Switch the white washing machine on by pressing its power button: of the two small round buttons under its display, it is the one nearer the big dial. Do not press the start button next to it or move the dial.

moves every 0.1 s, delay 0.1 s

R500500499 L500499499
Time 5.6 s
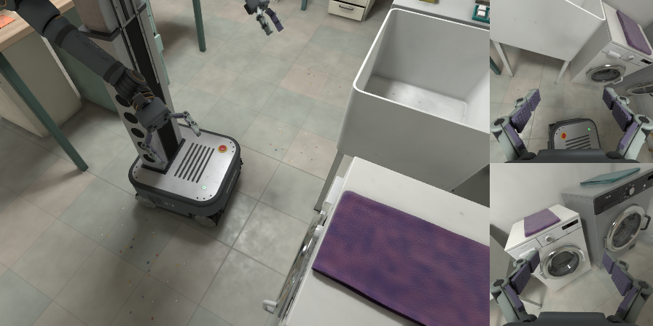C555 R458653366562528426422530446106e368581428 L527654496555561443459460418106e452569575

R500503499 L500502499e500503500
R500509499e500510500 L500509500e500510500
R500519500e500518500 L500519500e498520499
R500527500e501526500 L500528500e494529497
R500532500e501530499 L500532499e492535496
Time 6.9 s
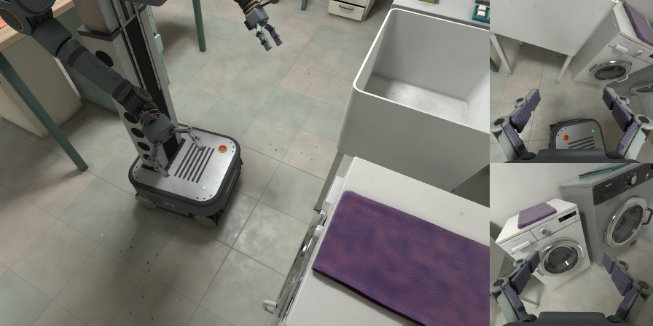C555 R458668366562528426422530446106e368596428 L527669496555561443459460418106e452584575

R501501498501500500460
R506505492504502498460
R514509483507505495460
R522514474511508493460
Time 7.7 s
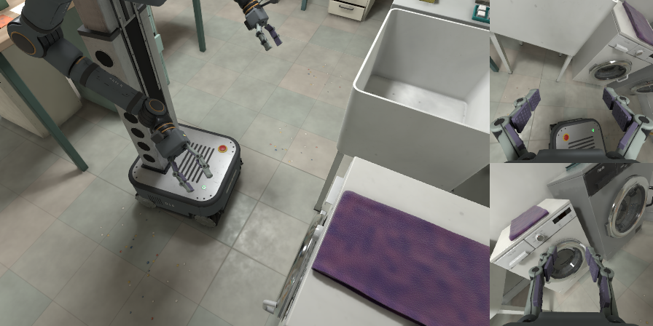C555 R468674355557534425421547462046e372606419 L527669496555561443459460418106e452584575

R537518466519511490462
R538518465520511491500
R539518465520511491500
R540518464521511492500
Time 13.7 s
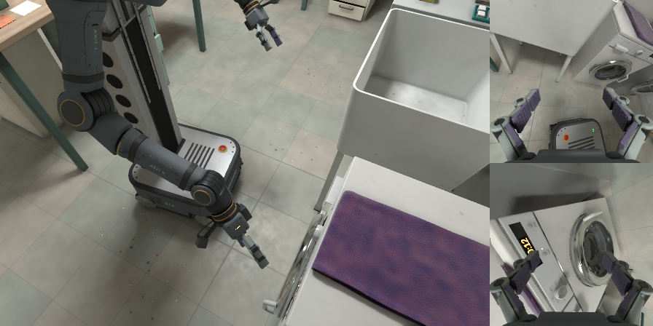C555 R504695313547577457460562568106e411620371 L527669496555561444460461418106e452584575

hold
hold
hold
hold
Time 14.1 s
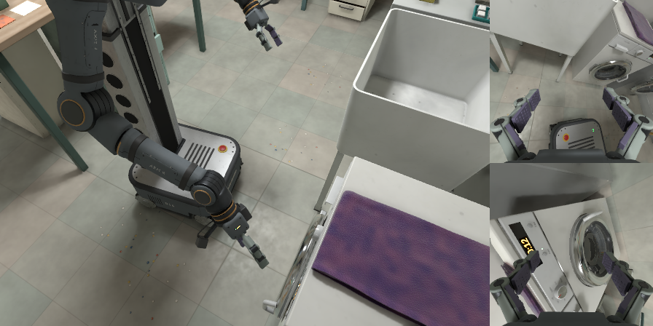C555 R504695313547577457460562568106e411620371 L527669496555561444460461418106e452584575

done
